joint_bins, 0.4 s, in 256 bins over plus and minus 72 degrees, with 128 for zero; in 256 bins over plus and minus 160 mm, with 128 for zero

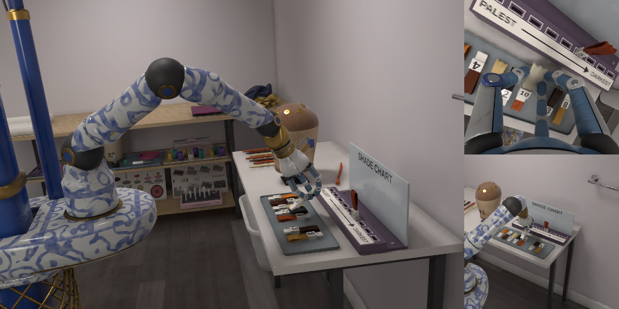R joints 39 53 48 93 111 -32 -41, 681 -72 87, 47 -3 -88, -11 -99 -3, 21, tips 0 -31 147, 10 7 147, -11 7 147. Torso joints 466. Camera 229 -1185 578, 19 94 -29, 97 -22 -8

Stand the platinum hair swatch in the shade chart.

112 118 108 143 49 146 219 11 128 128 128 128 128 128 128 128 128 128
